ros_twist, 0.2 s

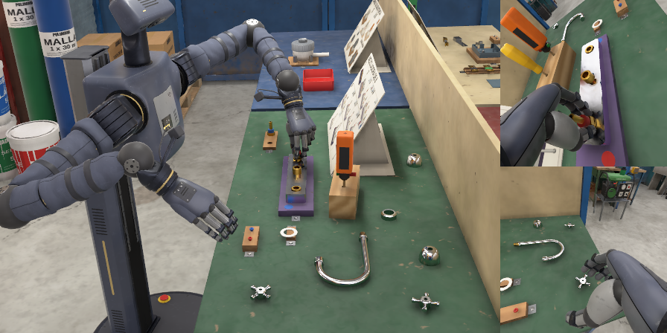R 409 -425 174, 20 46 -86, 92 -40 0, 70, tips 15 4 125, 21 89 125, 4 89 125, -13 89 121, -27 90 109. L 455 175 64, 0 1 -100, -56 83 1, 14, tips 18 -34 124, 24 -62 125, 5 -64 124, -10 -40 58, -22 -40 53. Base. Camera 824 -1475 838, -27 86 -43, 96 28 -6

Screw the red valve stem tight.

right_twist: {linear: {x: 0.000, y: 0.000, z: 0.000}, angular: {x: 0.00, y: 0.00, z: 0.00}}
right_gripper: {position: 0.070}
right_thumb: {thumb_x: 0.000, thumb_y: 0.000, thumb_z: 0.000}
right_index: {index_x: 0.000, index_y: 0.000, index_z: 0.000}
right_middle: {middle_x: 0.000, middle_y: 0.000, middle_z: 0.000}
right_ring: {ring_x: 0.000, ring_y: 0.000, ring_z: 0.000}
right_little: {little_x: 0.000, little_y: 0.000, little_z: 0.000}
left_twist: {linear: {x: 0.001, y: -0.002, z: 0.001}, angular: {x: 0.01, y: 0.01, z: -1.25}}
left_gripper: {position: 0.000}
left_thumb: {thumb_x: -0.005, thumb_y: 0.001, thumb_z: 0.000}
left_index: {index_x: 0.000, index_y: 0.000, index_z: 0.000}
left_middle: {middle_x: 0.001, middle_y: 0.003, middle_z: -0.005}
left_ring: {ring_x: 0.000, ring_y: -0.004, ring_z: -0.007}
left_little: {little_x: -0.002, little_y: -0.004, little_z: -0.009}
cmd_vel: {linear: {x: 0.000, y: 0.000}, angular: {z: 0.00}}
